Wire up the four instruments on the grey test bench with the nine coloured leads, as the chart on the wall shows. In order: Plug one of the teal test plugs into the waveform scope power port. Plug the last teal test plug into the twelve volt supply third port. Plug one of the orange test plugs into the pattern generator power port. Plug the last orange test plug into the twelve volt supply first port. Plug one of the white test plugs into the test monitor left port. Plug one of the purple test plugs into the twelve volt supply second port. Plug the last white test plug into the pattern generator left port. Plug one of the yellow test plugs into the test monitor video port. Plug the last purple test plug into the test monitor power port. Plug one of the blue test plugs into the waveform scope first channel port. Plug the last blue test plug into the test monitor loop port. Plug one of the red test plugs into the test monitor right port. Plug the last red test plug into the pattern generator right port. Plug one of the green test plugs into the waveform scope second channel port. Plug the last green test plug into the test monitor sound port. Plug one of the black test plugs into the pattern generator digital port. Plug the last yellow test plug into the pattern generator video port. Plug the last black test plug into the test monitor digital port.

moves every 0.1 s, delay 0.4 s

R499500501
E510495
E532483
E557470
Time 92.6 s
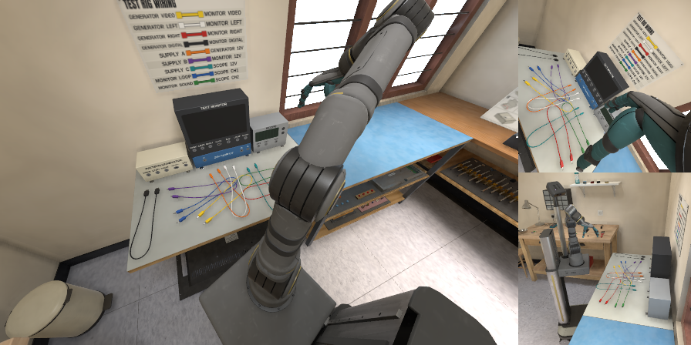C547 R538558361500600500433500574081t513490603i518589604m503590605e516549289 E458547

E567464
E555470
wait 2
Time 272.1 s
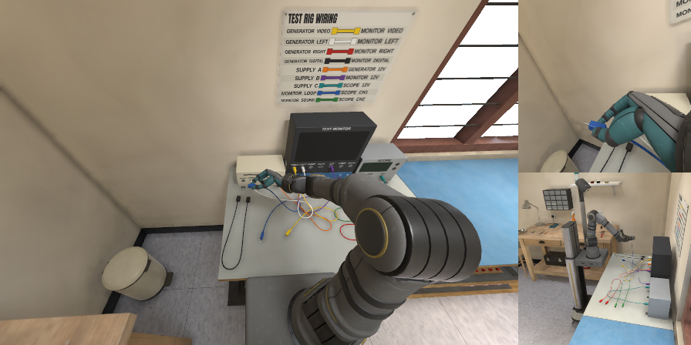C545 R501618353412547490489500599001t513529604i514548605m506538553e541549271 E497545

R567515516499525496500
R567516516499525496500
R565518516498524496500
R565519516498524496500
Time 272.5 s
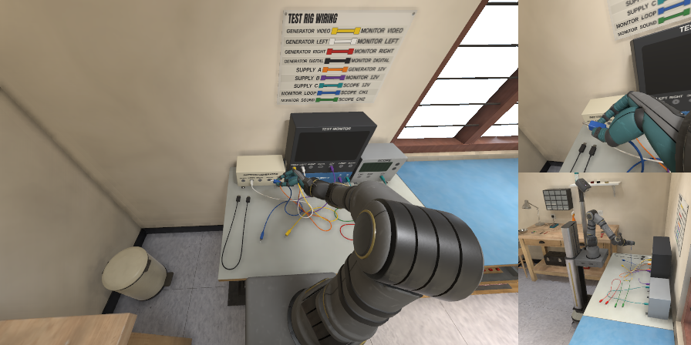C545 R524622359415550518520500598001t513529604i514548605m506538553e541549270 E497545

R564520516498524496500e531507506
R564521515497524496500
R564522515497523496500
R563524515497523496500
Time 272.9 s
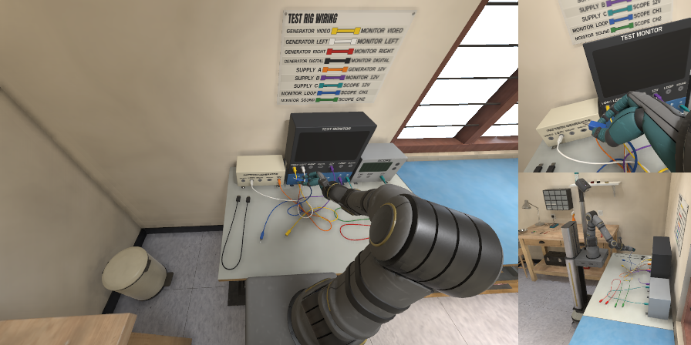C545 R547628366426554540548500588001t514529604i514548605m506538553e549550272 E497545

R562525516497523496500
R561526515496523496500
R561527515496522497500
R561527515496522497500
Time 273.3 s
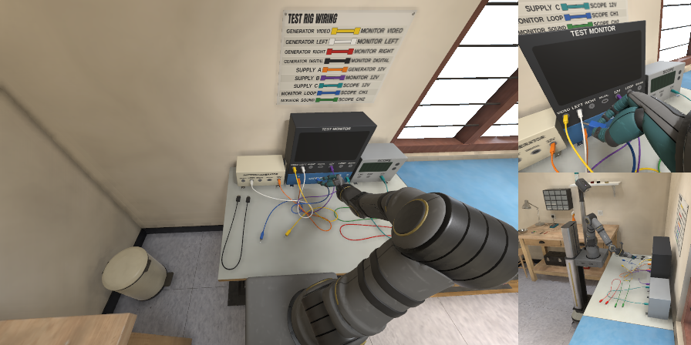C545 R570635371442558557570500572001t514529604i514548605m506538553e560554275 E497545

R561528515495522497500
R561528516495522497500
R560528516495522498500
R560528517496522498500
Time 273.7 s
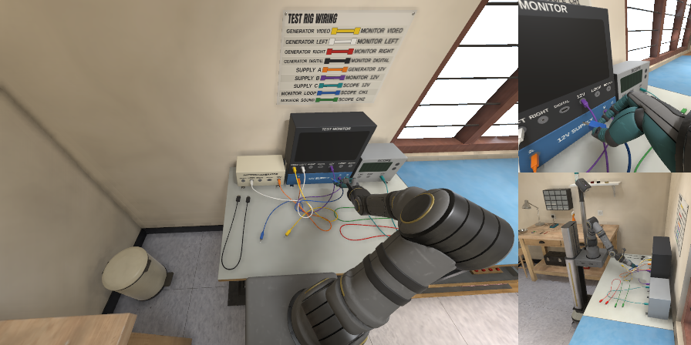C545 R591644377460562567586500551001t514529604i514548605m506538553e568559282 E497545

R560528517495521498500
R557527518495520498500
R551525519496519498500
R537521523497514498500
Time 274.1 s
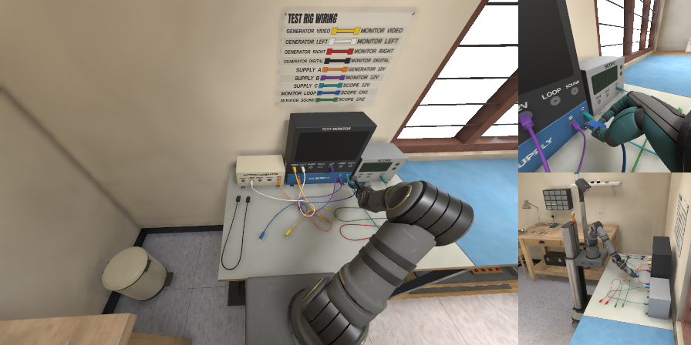C545 R613654382479567571596501527001t514529604i514548605m506538553e571568294 E497545

R523516527498509498500
R511512528
R503508525500502499500
R499505517
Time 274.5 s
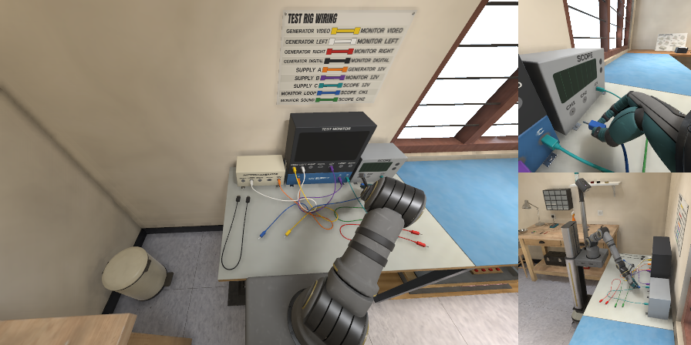C545 R632664388495571571600501506001t514529604i514548605m506538553e570580307 E497545

hold
Rt501511496i502489496
R500499501t500507498i501494498m500500499
hold
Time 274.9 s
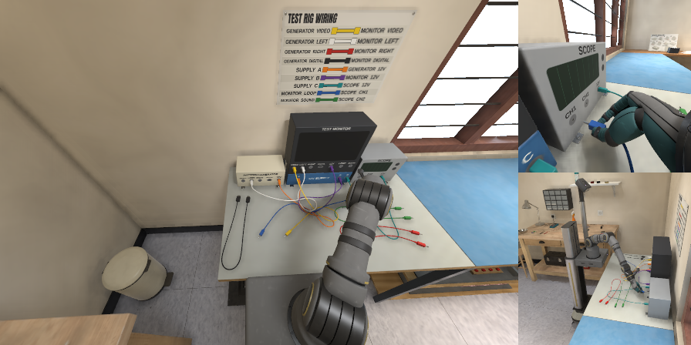C545 R635667397498571570600500502001t514529604i514548605m506538553e567589315 E497545

Rt500507498
hold
hold
hold
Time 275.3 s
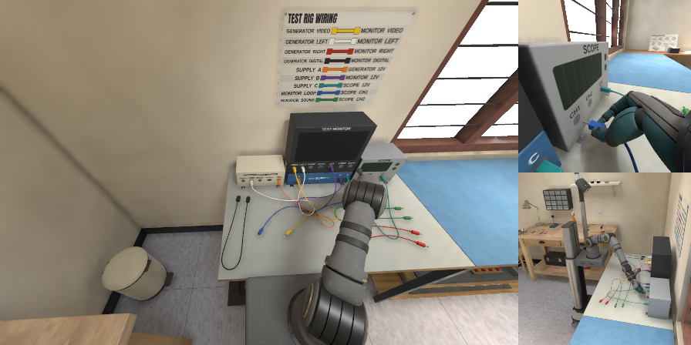C545 R635667397499571570600500502002t514528604i514549605m506538552e566590315 E497545

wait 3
R500500504500499500500
R501500507501498500500
R501501508
R500500508500498500500
R499500508
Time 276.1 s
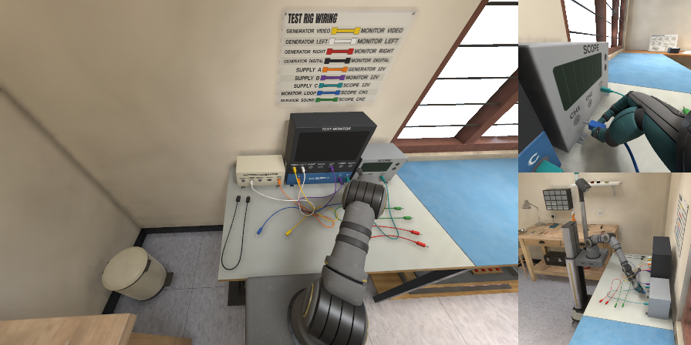C545 R635667397499571570600500502002t514528604i514548605m506538552e566590315 E497545

R499499509
R499500507
R499500504
Rt500509497i501491496
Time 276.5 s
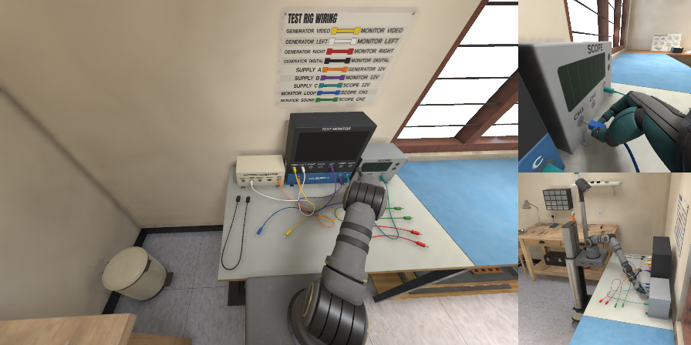C545 R635667400497571571600500504002t514528604i514548605m506538552e567592316 E497545

Rt501511497i502489496
Rt501513496i502487495
Rt501514495i502486495
Rt502520492i504480491m500500501
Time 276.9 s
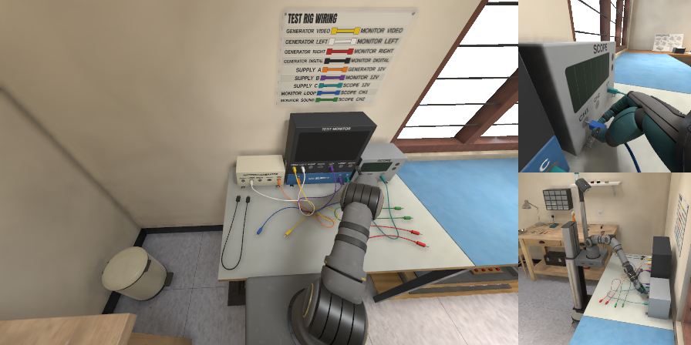C545 R635667402497571570600500504002t514528604i513549605m506538552e566593317 E497545

R499499502t504530484i507470482
Rt505534480i508467478
R498499504t505534480i508466477
R498500505
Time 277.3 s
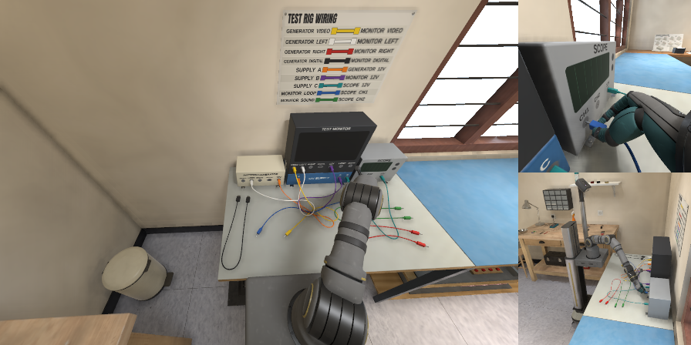C545 R635668402497571570600500504001t513529604i513548605m506538552e566594317 E497545

R497500506
R497500507
R497500507
R497500507
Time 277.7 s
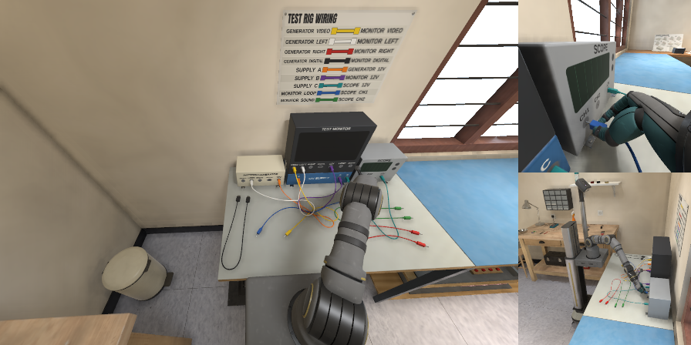C545 R634667402497571570600500504000t514531603i513548605m506538553e566594317 E497545

R497500508
R496500508
R496500508
hold
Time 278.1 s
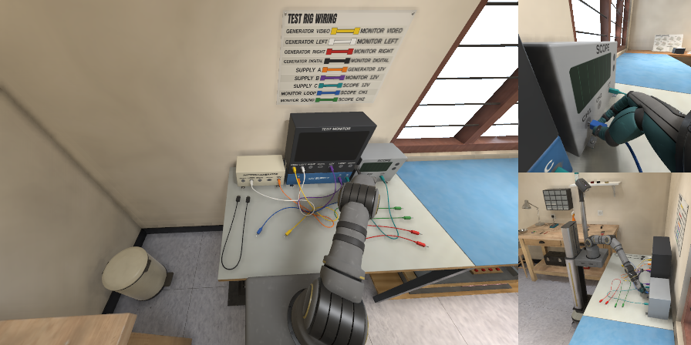C545 R634667404497571570600500504000t514531603i513548605m506538553e565595318 E497545

hold
R497500508
R497500509
R497500510
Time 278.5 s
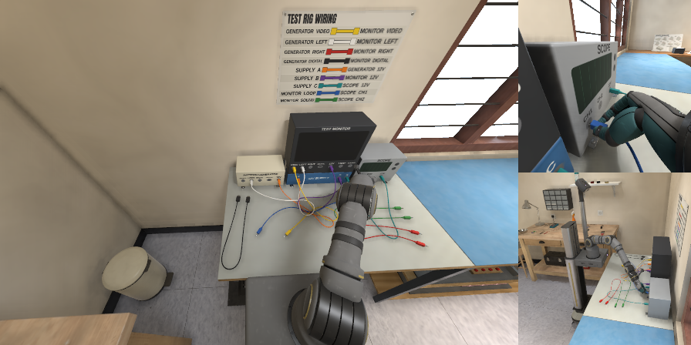C545 R634667404497571570600500504000t513531603i513548605m506538553e564596319 E497545

R496501510
R496501509
R496500507
hold
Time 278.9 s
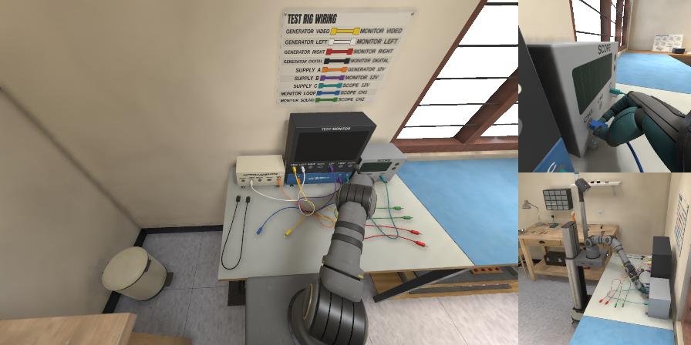C545 R634667405497571570600500504000t513531603i513548605m506538553e564596319 E497545

hold
R497500504
R498500502
R499500499
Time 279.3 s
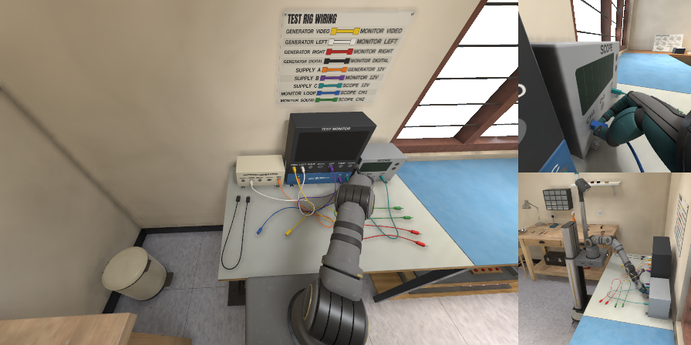C545 R634667405497571570600500504000t513531603i513549605m506538553e564597319 E497545

R499500498
R499500498
hold
R499500499
hold
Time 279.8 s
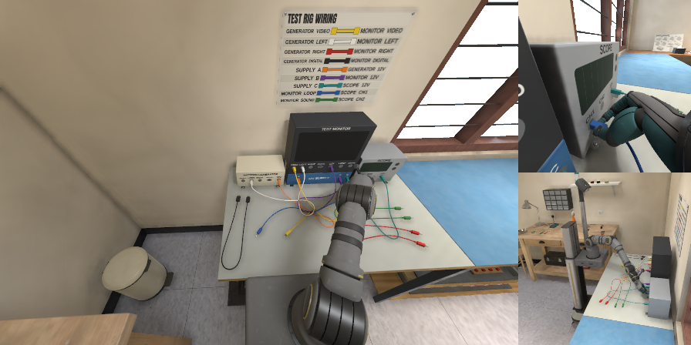C545 R634667404497571570600500504000t513531603i513548605m506538553e565596318 E497545

hold
Rt502518493i504480491
R499500500t499500500i500499500
Rt500499500i500501500
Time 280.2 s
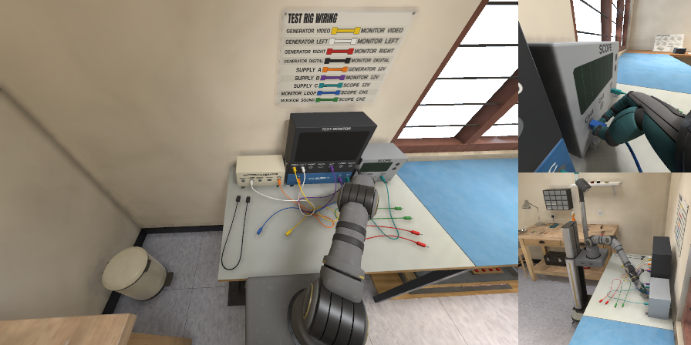C545 R634667404497571570600500504000t514531603i513548605m506538553e565595318 E497545

Rt500499500i500501500
Rt500498499i500501499
R500498498i500501499
R501486489t500491500i500508499m500499503
R499474478500499500500t499489501i500512500
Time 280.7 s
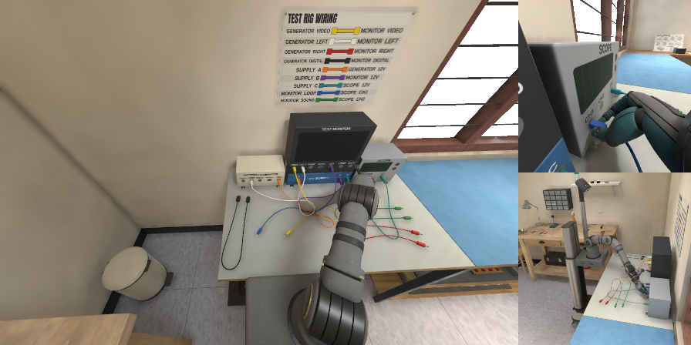C545 R634667404497571570600500504003t514529604i513551606m506538553e565596318 E497545

R486469468500490500500i500509500m500499506
R468470465500479500500m500499506
R452471468500469500500i499500500m499500505
R443471471501464500500i500499500
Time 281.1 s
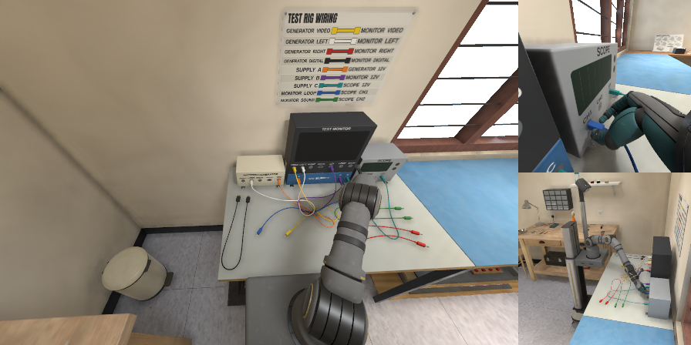C545 R634664401497571570600500504013t514522604i513558605m506537555e566590315 E497545

R439474473501462501500m500500502
R439477474501461501500m500500501
R440480474502461501500
R441482475502461500500
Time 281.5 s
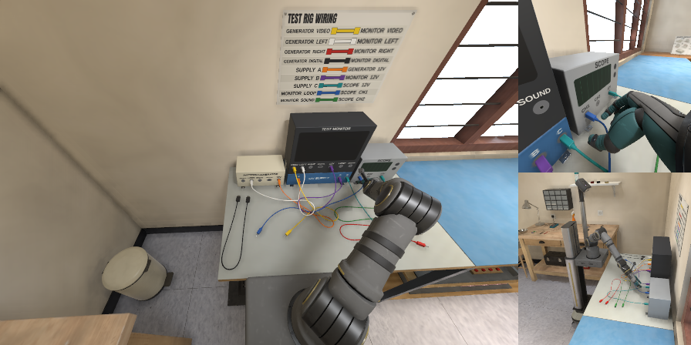C545 R620655389477571566595501533020t513517604i513562605m505536561e579575294 E497545

R442485476502461500500
R441489477502462501500
R441493478502462502500e521560475
R440496479501461502500e515554489
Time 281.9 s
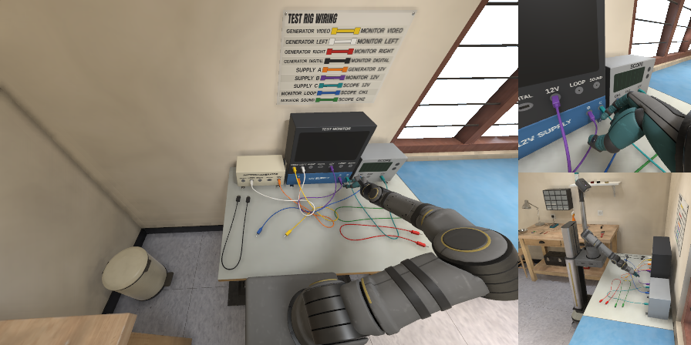C545 R598650380450571549571501571019t513517604i513562605m505536562e593580269 E497545

R439499481501461502500e511549502
R438502482500461501500e507539513
R437505483500462501500
R436508483500462501500
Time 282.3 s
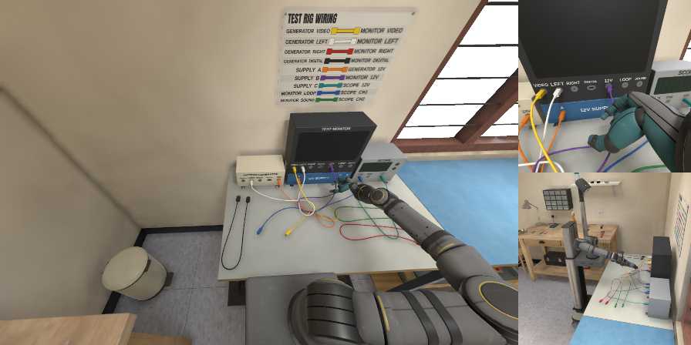C545 R576646371433570524533500594019t513517604i513562605m505536562e601598259 E497545

R435510483499462502500
R435512484499462502500
R435514485499462501500e490521549
R435516485500462501500
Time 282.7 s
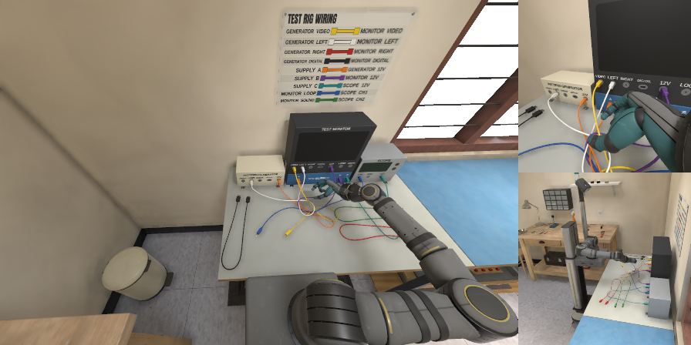C545 R555648364429570492488500599019t513517604i513562605m505536562e603609265 E497545

R436518485500464501500
R440519485499466500500
R450519486499472500500
R461519487500479500500
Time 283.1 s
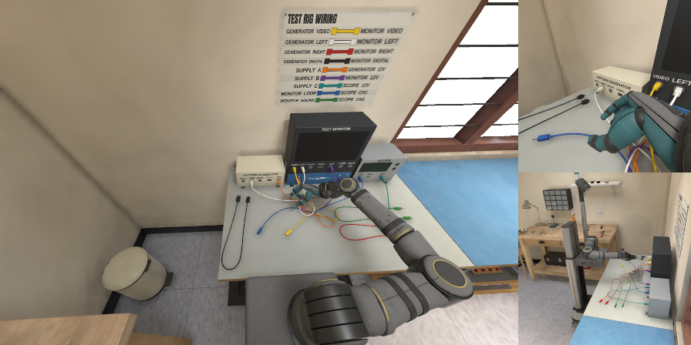C545 R532653357439569461446500584019t513517604i513562605m505536562e600617280 E497545

R474520488e489512516
R484519489500495500500e496512504
R493514492
hold
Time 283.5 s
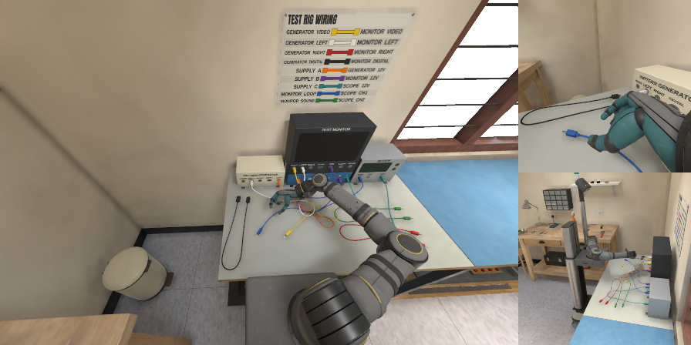C545 R515660352457568441420500559019t513517604i513562605m505536562e593621296 E497545

R500502499
hold
hold
R492504492i500501500
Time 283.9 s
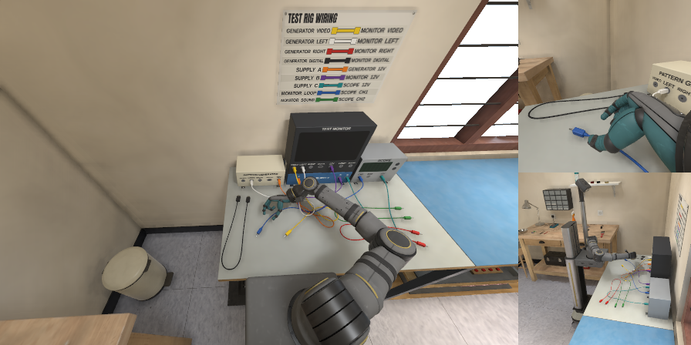C545 R511665349459568439417500556019t513517604i513562605m505536562e592623297 E497545

R483510484t500509499i500493499m500500499
R477515478t500502500i500499500m500501500
R477517477t500506499i500495499m500501500
R482517482t501516496i502485496m500500498
R488516488t500501500i500499500m500500501
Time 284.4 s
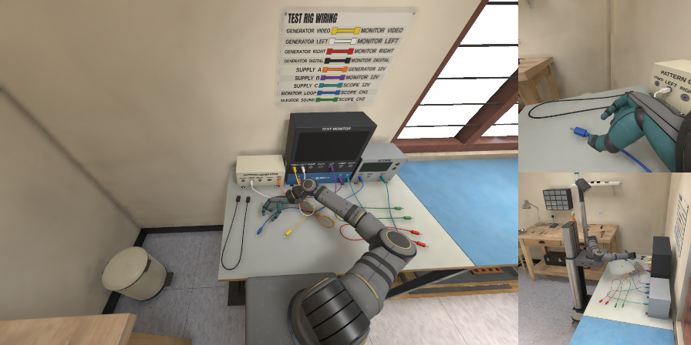C545 R508666346459568439417500556017t513518604i513561605m505536562e592623297 E497545

R494516494t500506499i500494499m500500499
R498515498t499490502i499509502m500500502
R500512500m500500501
R500509500i499507502
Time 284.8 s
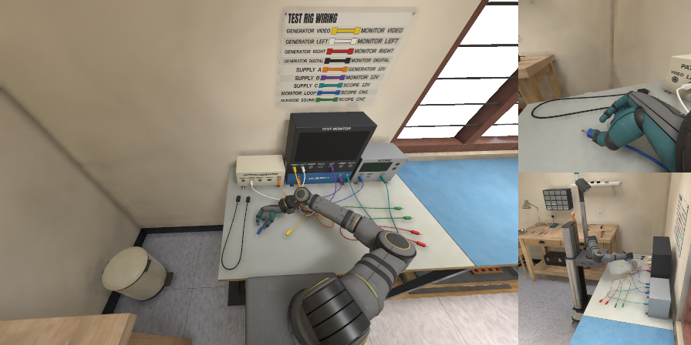C545 R502672340459568439417500556001t514530602i514550603m505537561e592625296 E497545

hold
hold
hold
Rt500503501i500497500
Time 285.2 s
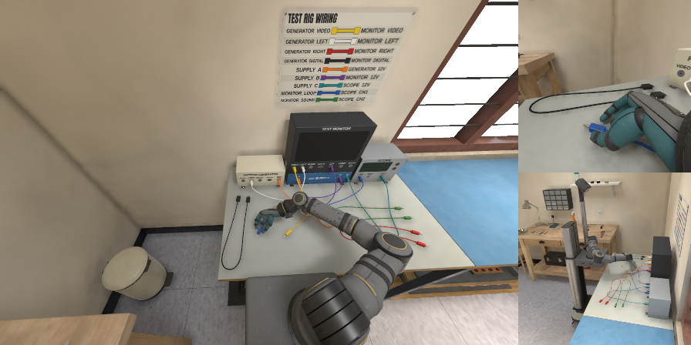C545 R501677339459568439417500556014t513521604i513559605m505537562e591627296 E497545

Rt500504501i500494500
Rt500505500
Rt499506500i500494500
Rt499506500i500494500
Rt499505500i500493500
Rt499506500i501493500
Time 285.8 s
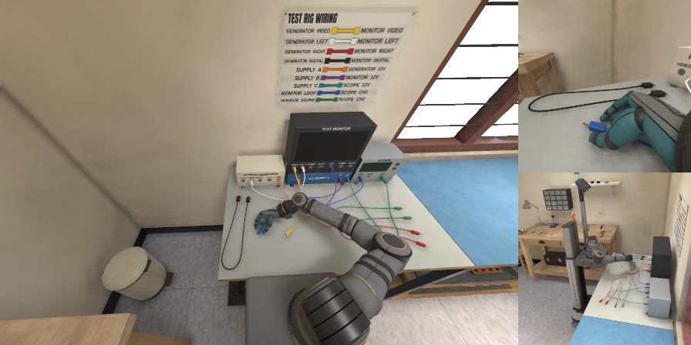C545 R501677339459568439417500556012t513522605i513556606m505537562e591627296 E497545

Rt499506499i501494499
Rt500508497i502491497m500500499
Rt501515494i503485493m500500497
Rt501521491i503480490
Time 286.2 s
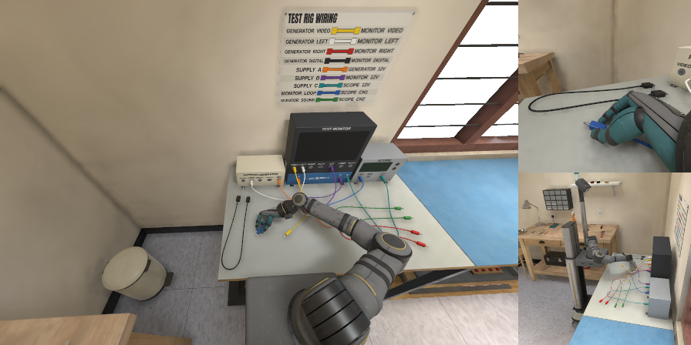C545 R501677339459568439417500556003t513528605i513550606m505537562e591627296 E497545

Rt501518493i502484493m500500497
R500497501t500511496i500489496m500500497
R501483501t500509497i499491497e503496497
R505467502500503500500t501509497m500500497
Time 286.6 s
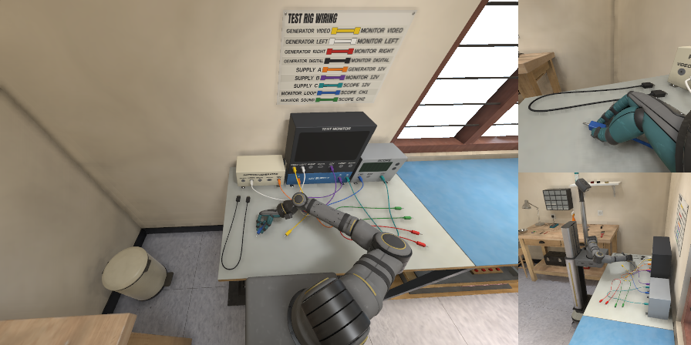C545 R501677339459568439417500556001t514529605i515548606m505537561e591627296 E497545

R521458508500513500500
R537457514500525500500m500500498
R549461518500533500500m500500498
R553465520500536500500t502510497i502489496m500500498e521474444
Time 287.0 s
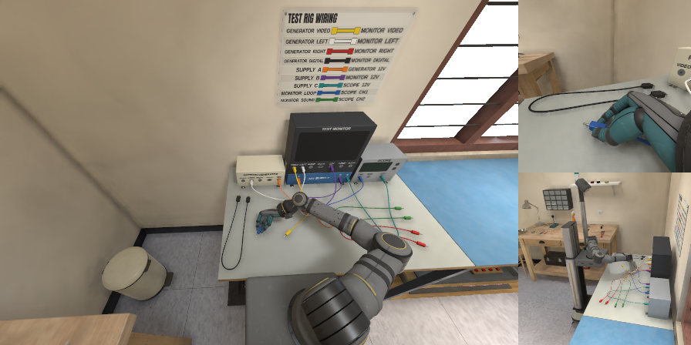C545 R501674339459568439417500556001t513529604i513549606m505537557e592626295 E497545

R554470520500537500500i502490497m500500498
R554475521500537500500m500501498
R554481520500537500500
R553486521500537500500t501509497
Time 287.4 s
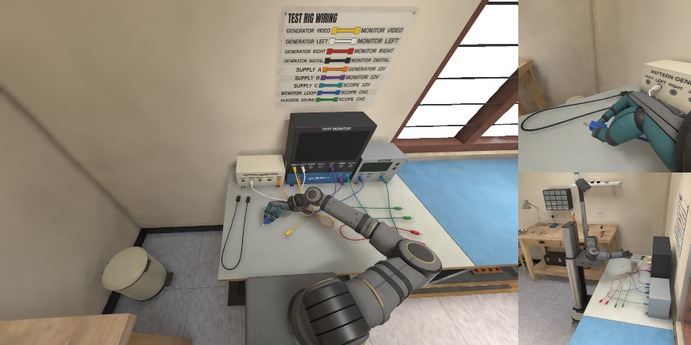C545 R513660344444569454437500578001t513529604i513549606m505537555e600615280 E497545

R553490521500537500500
R552493521500537500500t502510497i501489496
R552496520500537499500t502512496i501487495
R551497521500537499500t502514495i502486494
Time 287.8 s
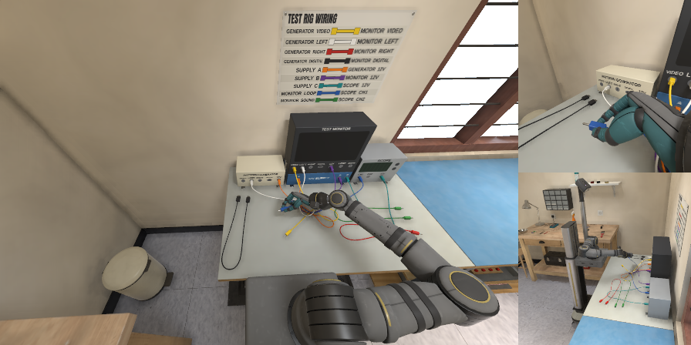C545 R531652353430569483477500597002t513529604i514549606m505538553e602605263 E497545

R550498521500537499500t502516494i503484493
R550499522500538499500t502518494i503483493
R550498522500538499500t502520493i503481492
R551497523500538499500
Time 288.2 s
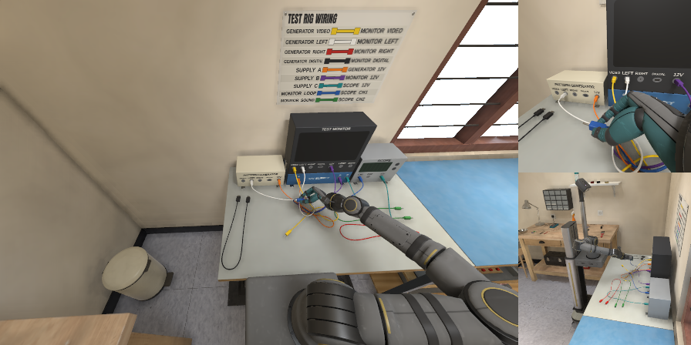C545 R550649361429569515521501598002t514529604i513548606m505538552e598588257 E497545

R551494524500538498500i503480491
R551492525500538498500t503518493
R551490525500539498500
R550489525500539498500
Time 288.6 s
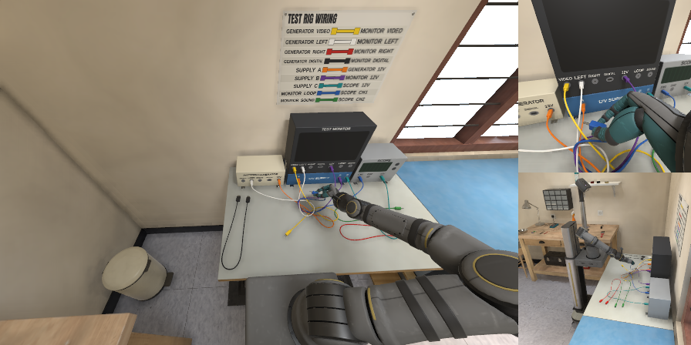C545 R567649369442569543561502579001t514530604i516549606m505538552e583567268 E497545

R549488527500538498500
R544490529499535498500
R532495532499527499500
R519501533499518499500t499519492e492518533
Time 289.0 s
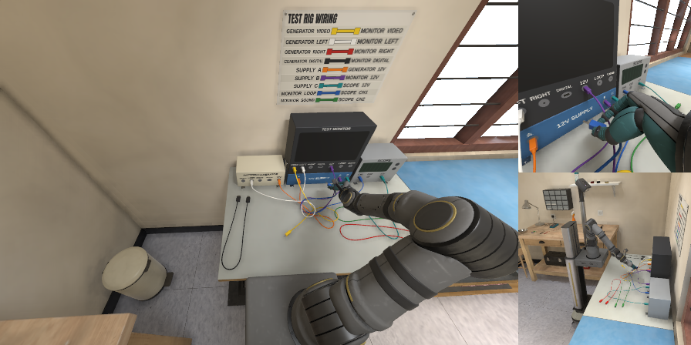C545 R586647377468570564590501544001t515530605i513548606m505538552e567559283 E497545

R508506531
R502507527499504500500
R499505518t498519492
hold
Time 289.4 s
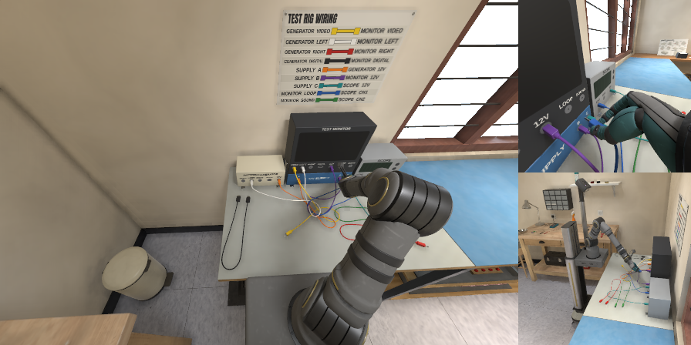C545 R602644387495570571600500507001t517530605i513548606m505538552e559562296 E497545

Rt497516494i503483493
Rt496510497i502489496
Rt496508498i502490497
R500500497t497509497
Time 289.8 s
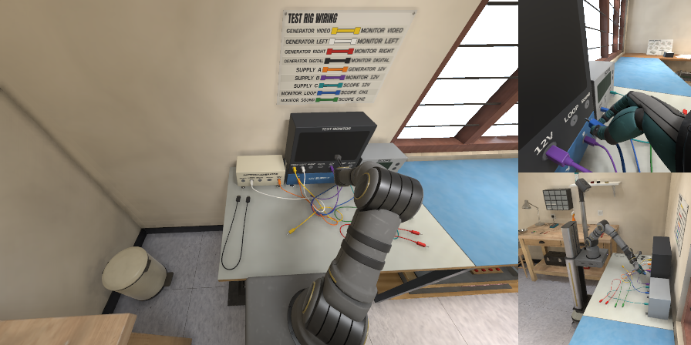C545 R603646396499571571600500501001t517530604i513548606m505538552e559566301 E497545

R501500483i501491497
R503500468500503499500
R505499465501514499500
R507499470501525500500t499512496i502489496
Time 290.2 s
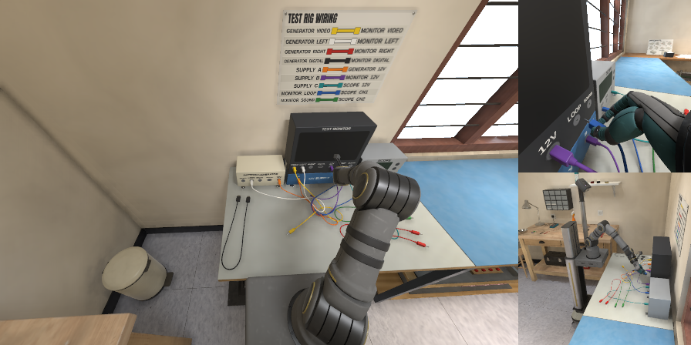C545 R603646396499571571600500501002t514528605i514548606m505538552e559566301 E497545

R507500478501533500500t499514495i502487495
R507500483501537500500t500516494i503485494
R507501485500538500500t500517494i503483493
R507501486500538500500t501519493i504482492
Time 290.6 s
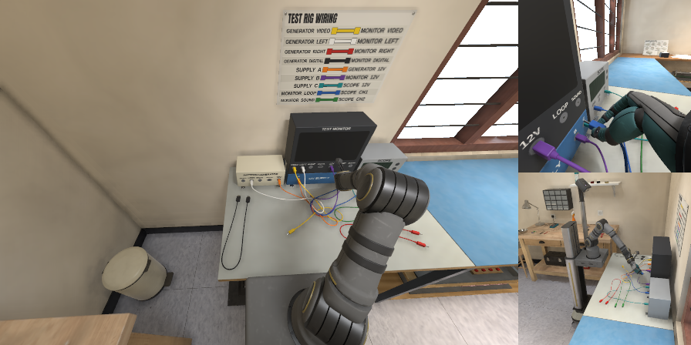C545 R604646387506570571600500493002t514528605i513548606m505538552e557563298 E497545

R507501486500538500500t501520492i503481491
R510502488500537499500
R521505494500532499500t501519492
R534508501500524500500
